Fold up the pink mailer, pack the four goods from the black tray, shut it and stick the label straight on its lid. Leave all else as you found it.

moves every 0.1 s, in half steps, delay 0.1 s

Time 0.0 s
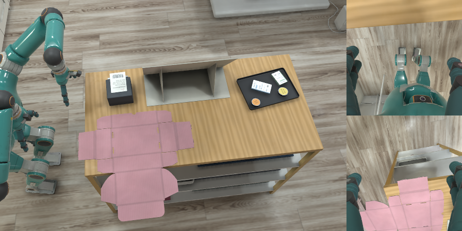C562 R356792389500600500502500600126t500425646i512574647m488574647e347770324 L381812451500600500497500400126t500575645i512426647m488426647e363773522

hold
R500496500 L500496500
R498488499e497488501 L498488499e510504498
R497476501e494476499 L498476499e515502496
R497468501e491466500 L500468500e511492496
R498460499e492462503 L500460500e508484493
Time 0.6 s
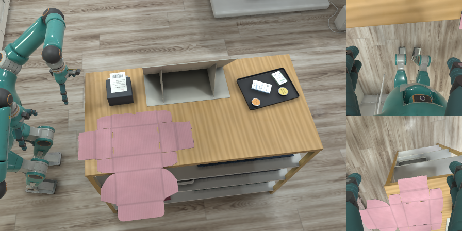C562 R356788389500600500502500600126t500425646i512574647m488574647e347767325 L381808451500600500497500400126t500575645i512426647m488426647e365774521

R500450500501500498500e493458506 L500450500501500498500e508480493
R500450500e494456504 L500450500e505474494
R500454500e492456503 L498454499e502470495
R500458500e490456502 L500458500e500470496
R500462500e491460500 L500462500e499470497
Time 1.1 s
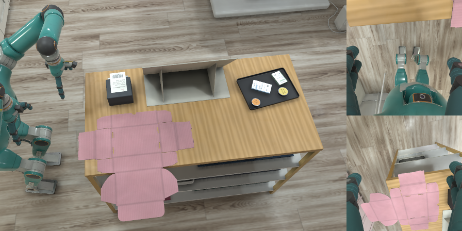C562 R356775389500600501502499600126t500425646i512574647m488574647e345756325 L381795451501600500497500400126t500575645i512426647m488426647e366767519

R500462500e493460501 L500462500e499470497
R500462500e493460501 L500460500e499468497
R500460500e493458501 L500460500e499468497
R500456500e492456503 L500456500e497466497
R500458500e493458501 L500458500e497466497
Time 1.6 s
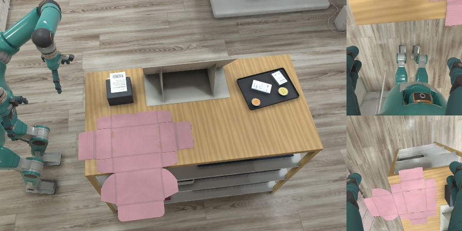C562 R355764389500600501502499600126t500425646i512574647m488574647e342745326 L381784451501600500497500400126t500575645i512426647m488426647e366759518

R498460499498500499500e493458501 L498460499e496466498
R498456499e490454502 L498456499e495462498
R498456499e491456500 L500456500e495462498
R500458500e493458501 L500456500e492460499
R500458500e493460501 L500458500e492462499
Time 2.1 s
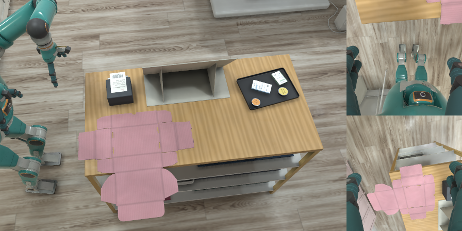C562 R355752389501600500502500600126t500425646i512574647m488574647e340733326 L380772451501600500497500400126t500575645i512426647m488426647e365748517

R500456500e493458501 L500458500e492462499
R500458500e493458501 L500458500e490460498
R502466501e492460499 L502466501e487462499
R504476500e488466497 L502478501e488472501
R504488500501500503500e493480497 L504492500e496488500
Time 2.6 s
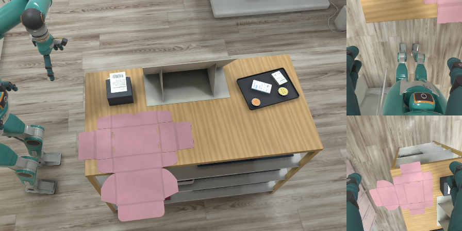C562 R355741389501600500502500600126t500425646i512574647m488574647e338721327 L380762451501600500497500400126t500575645i512426647m488426647e362738516

R504500500e503498499 L504502500499500502500e503506497
R504502500
hold
hold
hold
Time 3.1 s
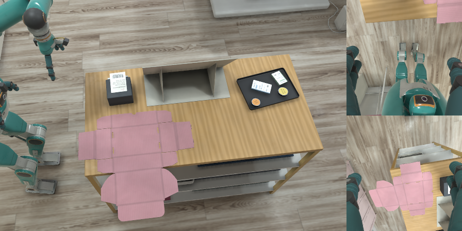C562 R357741389499600500502500600126t500425646i512574647m488574647e338719326 L381762451500600500497500400126t500575645i512426647m488426647e362737516

hold
B501498501
B503494503
B505490505
B506486507
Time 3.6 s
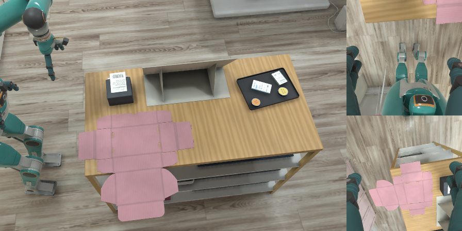C562 R357741388500600500501500600126t500425646i512574647m488574647e339719325 L382762451500600499498499400126t500575645i512426647m488426647e362737515

L501500498 B508482509
B510479511
B512476512
B513473513
B514470515
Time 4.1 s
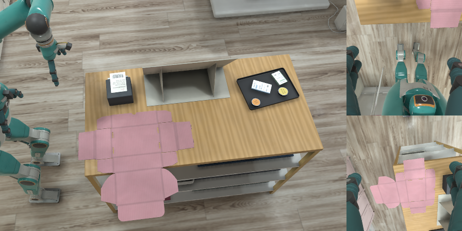C562 R364741380500600500497500600126t500425646i512574647m488574647e347719318 L386762444500600499502499400126t500575645i512426647m488426647e364737508

B515468516
B516466517
B517464518
B518463519
B518463519
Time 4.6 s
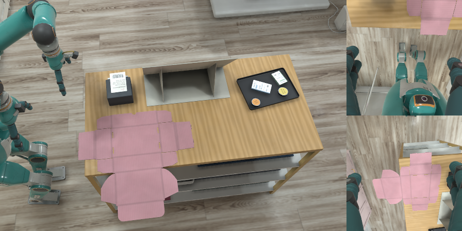C562 R376741368500600500491500600126t500425646i512574647m488574647e362719305 L394762432500600500508499400126t500575645i512426647m488426647e367737496

B518462519
B519462519
B519462519
B518463519
L500500500 B517465518
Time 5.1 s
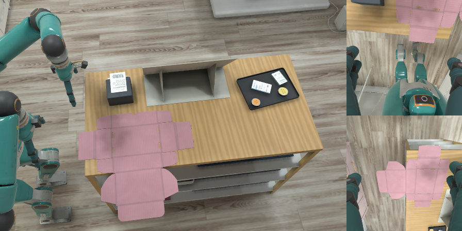C562 R390741354500600500484500599126t500425646i512574647m488574647e381719291 L404762420500600500515500401126t500575645i512426647m488426647e372737482

B516467517
B515468516
B514470515
B512473513
B511477512
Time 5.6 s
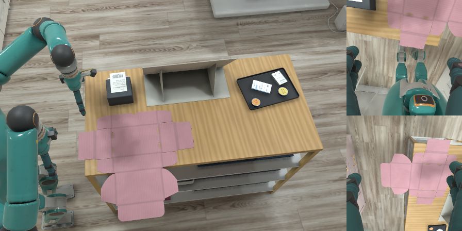C562 R403741344499600500478499597126t500425646i512574647m488574647e399719280 L412762410500600500521500402126t500575645i512426647m488426647e378737470

B510480511
B508483509
B506487506
B504490504
B503494503
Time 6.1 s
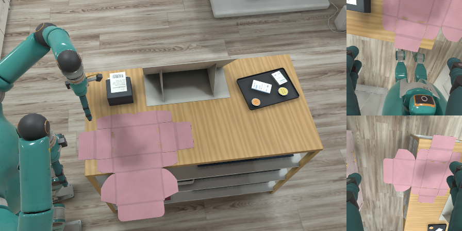C562 R411741339499600500474499597126t500425646i512574647m488574647e409719274 L417762405500600500525500403126t500575645i512426647m488426647e381737463

hold
hold
hold
hold
hold
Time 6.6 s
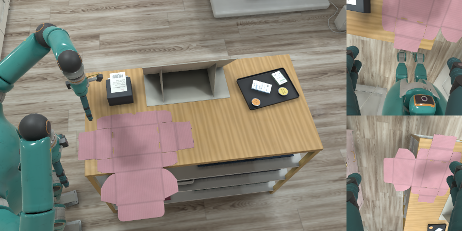C562 R411741339500600500474500597126t500425646i512574647m488574647e411719273 L418762406500600500525500403126t500575645i512426647m488426647e381737462

hold
hold
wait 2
L501502498498500499500
L503504493496502500500
L508506488491502500500
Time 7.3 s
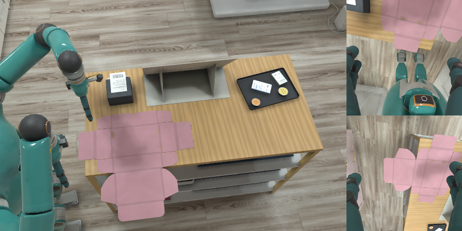C562 R411741339500600500474499597126t500425646i512574647m488574647e411719273 L418762405501600499525499403126t500575645i512426647m488426647e381737462

L511508481487502501500e502506501
L513510475482504501500e498504505
L516512470478504501500e499510506
L520512465474504499500e501516507
L524508460469504497500e501516507
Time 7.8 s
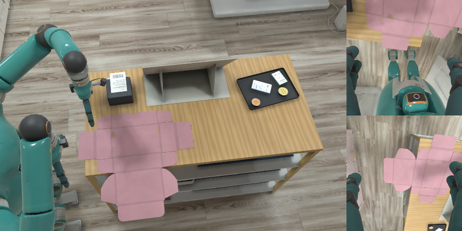C562 R411741339499600500474500597126t500425646i512574647m488574647e411719273 L421764399499599485522486404126t500575645i512426647m488426647e382739463

L528508458464504497500e500518509
L534506454460502495500e500520509
L541502453459500495500e500522509
L546498455455498493500e502528510
L552492457454494490500e499528513
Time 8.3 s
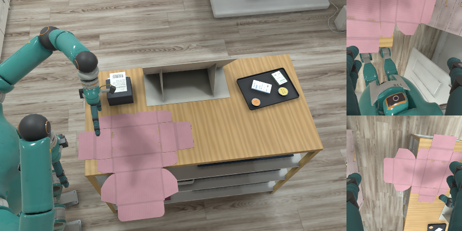C562 R411741339500600500474499597126t500425646i512574647m488574647e410719273 L429765386501588453519454413126t500575645i512426647m488426647e382744465

L560486463451490487500e499528513
L570480470450486484500e496528514
L578480482451482482500e496530514
L586474495452476481500e496532514
L594474511452472481500e496536514
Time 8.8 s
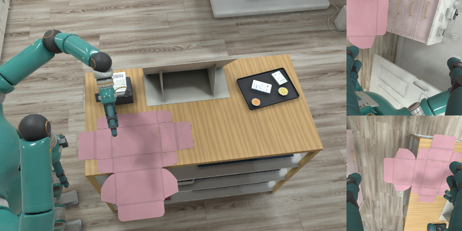C562 R411741339500600500474499597126t500425646i512574647m488574647e411719273 L447760376517558421518419444126t500575645i512426647m488426647e382751467

L601476530454466480500e494536513
L604480547458460477500e494534513
L605484564460454476500e492536514
L605496589466448478500e492538514
L601500607470446480500e490534513
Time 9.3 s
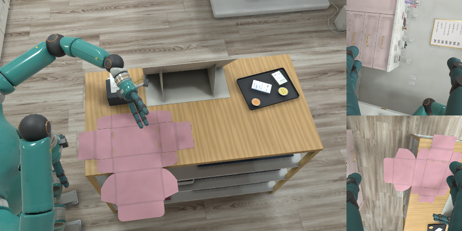C562 R411741339499600500474499597126t500425646i512574647m488574647e411719273 L475753385552517416511401487126t500575645i512426647m488426647e381761470

L593508616475444478500e494538508
L576508600485450474500e500542500
L552500569494460473500e506542492
L542506549500466480500
L544514548497462488500e513538480
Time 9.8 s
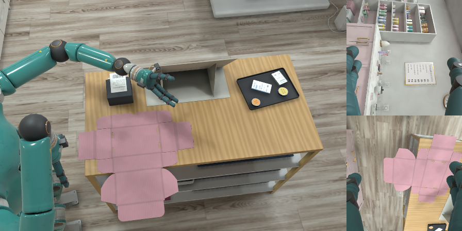C562 R411741339500600500474499597126t500425646i512574647m488574647e411719273 L499753412584488447490401507126t500575645i512426647m488426647e381772471

L550530551489454500500e519536473
L548548550486452511500e520528470
L539560546488454521500e518520469
L528572541490458526500e518516471
L518584534492462532500e517516472
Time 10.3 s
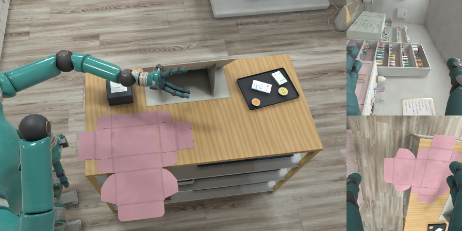C562 R411741339500600500474499597126t500425646i512574647m488574647e411719273 L511763426598489485490401510126t500575645i512426647m488426647e385779464

L508590526494466532500e517516472
L500588520498470534500e514512473
L492586514499474537500e513512475
L484582506499478537500e511510476
L480578500500482535500e510510478
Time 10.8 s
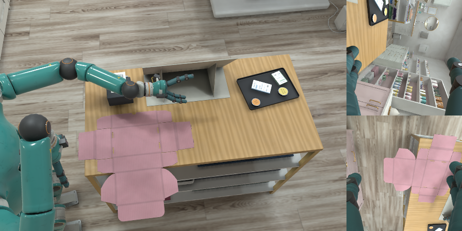C562 R411741339500600500474500597126t500425646i512574647m488574647e411719273 L513788434597520515518403515126t500575645i512426647m488426647e389784457

L478568499501486531500e509508480
L479562497502490529500e507508484
L479548497502492525500e507504485
L481540494500494520500
L485530495500496515500
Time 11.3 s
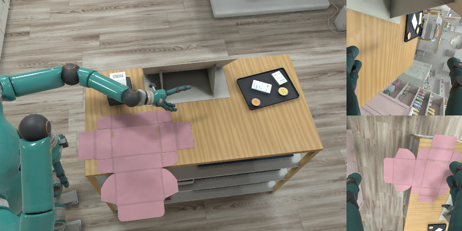C562 R411741339500600500474500597126t500425646i512574647m488574647e411719273 L507807434585546526543411517126t500575645i512426647m488426647e391786452

L490522498501498512500
L496510498
L498502499499500502500
hold
hold
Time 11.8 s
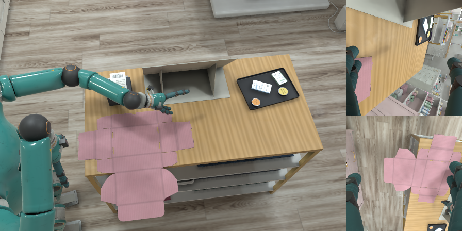C562 R411741339500600500474499597126t500425646i512574647m488574647e411719273 L505812433580553528550415517126t500575645i512426647m488426647e391786451

R503524512503510499500e493496492 L504504502
R506550525505520498500e492498488 L505506502
R508566532508526497500 L505508502
R509576539511530496500 L506506505
R512590547511534496500 L506510505
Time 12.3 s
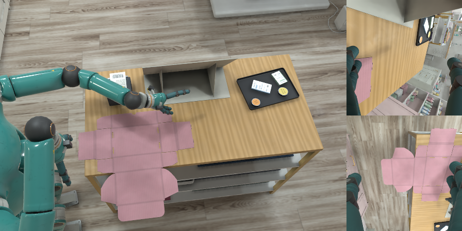C562 R412750343501600504487497599126t500425646i512574647m488574647e410719272 L506812433580553528550415517126t500575645i512426647m488426647e392787451

R512596551512538497500 L505508504
R512600551513540495500 L505506504500498500500
R512602551513540495500 L506508505
R511602553513540495500 L507506503
R511602553513540495500 L505508502
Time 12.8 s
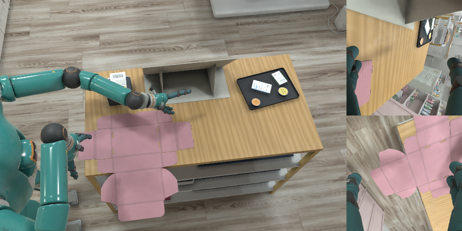C562 R416776357508599512522486597126t500425646i512574647m488574647e417726276 L507815435580553529550415518126t500575645i512426647m488426647e392787449

R511602553513540495500 L505508502
R511602553513540495500e529528552 L505508502
R511600553513540495500 L506506505
R511600553513540495500 L506506505
R512598551513538495500 L505508504
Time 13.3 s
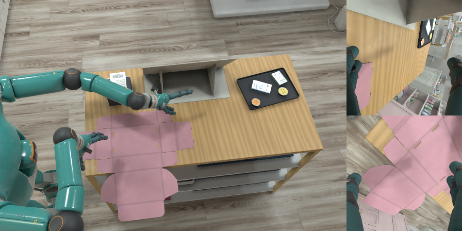C562 R419804372518597518555475580126t500425646i512574647m488574647e425735289 L509817435580553528550415518126t500575645i512426647m488426647e393788448

R512592547511536494500 L505508504
R510576542511532496500 L505508502
R508560532508524497500e508536545 L505506502
R503534517505514498500 L504504502
hold
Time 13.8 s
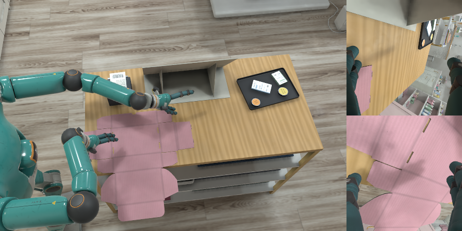C562 R422826383527594520576467556126t500425646i512574647m488574647e430748305 L510819437580553529550415518126t500575645i512426647m488426647e393788446

hold
hold
hold
hold
R503514499 L509500495
R505530498 L517504492
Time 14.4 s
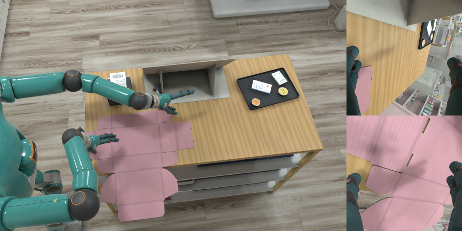C562 R422828384528594520577466554126t500425646i512574647m488574647e430749306 L511819437580553528550415518126t500575645i512426647m488426647e393788446

R503538497 L512518492
R501540498 L503532497
R500536500 L499536502
R500528500 L500530500
R498522499 L500524500
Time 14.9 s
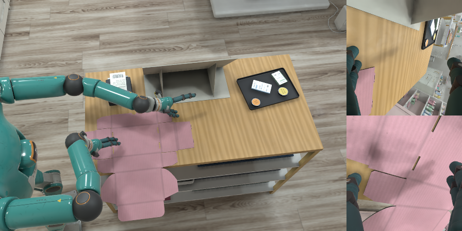C562 R423837384527594520577466554126t500425646i512574647m488574647e431755307 L513825436580553529550415518126t500575645i512426647m488426647e395789441

R498528499 L500520500
L500512500
hold
hold
Lm500497499
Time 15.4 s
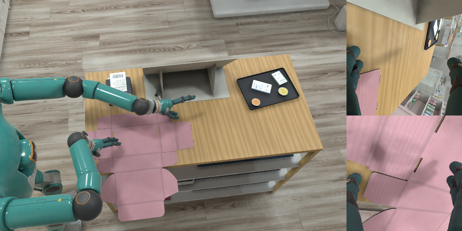C562 R423838384525595518577469556126t500426646i512574647m488574647e431756307 L512828435580553528550415518126t500575645i512428647m488428647e394791440

R500522500 L502504501i500497499
R505510509 L494504495m500496498
R510498517t500499500 L482502487500500500500i500496498m500495498
R507494508e499494502 L470500489i500494498m500493498
R503494488 L461500498499500502500i500493497m500492497
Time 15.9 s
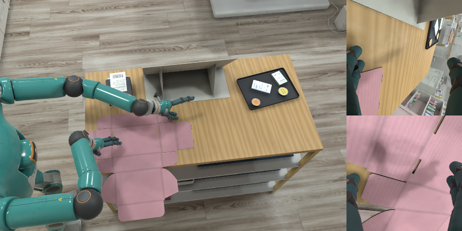C562 R424838386524595518577470556126t500423645i512574647m488574647e431756309 L511828434580553528550415518126t500575646i512430648m488430648e393792442

R495498467 L454502506498500504500i500494498
R491500457 L449504510498500505500m500494497
R493500453 L444506512498500505500
R493500451 L439508514499500506500i500496498m500495498
R495500452 L438508516499502508500
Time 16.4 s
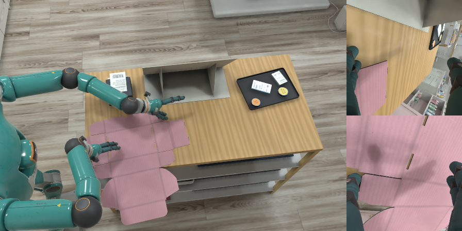C562 R423837377528594520577466554126t500425646i512574647m488574647e431755301 L499828435578556527553417519126t500575646i512426647m488426646e387795455

R499502453e495492458 L442508518499502508500
R502508457 L445508515499500508500m500496498
R504510462 L449508512
R504508471t500501500 L457508509498500505500i500497499
R504506477 L465506509
